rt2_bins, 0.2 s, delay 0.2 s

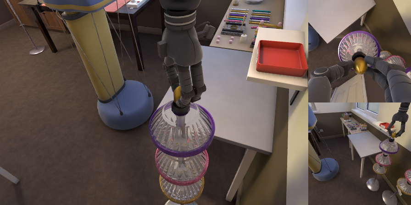R 918 -632 1145, 1 -2 -100, 82 -57 2, 25, tips 0 -25 176, 15 21 178, -15 24 178. Base. Camera 1082 -972 1500, -42 56 -71, 85 51 -10

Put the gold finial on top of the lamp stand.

0 129 128 128 128 128 103 238 128 128 128 128 128 128 128 128 128 128 128 128
